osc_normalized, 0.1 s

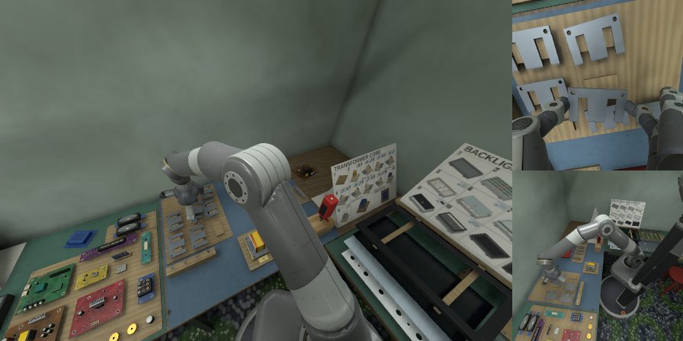R 414 540 66, 3 2 -100, 91 41 3, 89, tips 0 -58 176, 30 107 171, 0 55 178, -30 100 174. Base. Camera 22 173 735, 72 14 -68, 20 -98 0

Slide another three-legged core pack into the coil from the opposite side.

[-0.012, -0.146, 0.048, -0.002, 0.009, -0.276, 0.02, 0.000, 0.000, 0.000, 0.000, 0.000, 0.000, 0.000, 0.000, 0.000, 0.000, -0.009, 0.001, 0.000, 0.000, 0.000]
